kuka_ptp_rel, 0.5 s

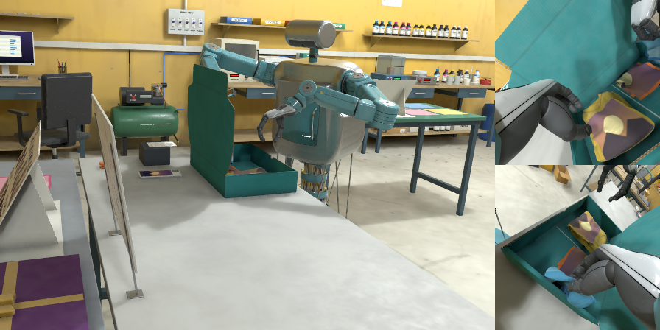R joints 121 40 -121 108 104 -48 -7, 466 -149 127, -10 -24 -97, 38 89 -26, 0, tips 14 37 126, 21 53 126, 3 50 126. L joints 77 54 -66 125 51 -67 46, 509 153 179, 16 -8 -98, -89 42 -18, 38, tips 15 -20 124, 21 -73 125, 4 -73 125. Torso joints 279. Base. Camera 1841 1336 568, -69 -67 -27, -70 71 5

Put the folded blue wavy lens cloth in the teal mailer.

R: PTP_REL {A1 -1.46, A2 -5.10, A3 -1.11, A4 -3.90, A5 0.79, A6 0.22, A7 0.66}
R: GRIP(0.5)
L: PTP_REL {A1 0.12, A2 -0.04, A3 0.04, A4 -0.05, A5 0.12, A6 -0.08, A7 -0.04}
L: GRIP(37.7)
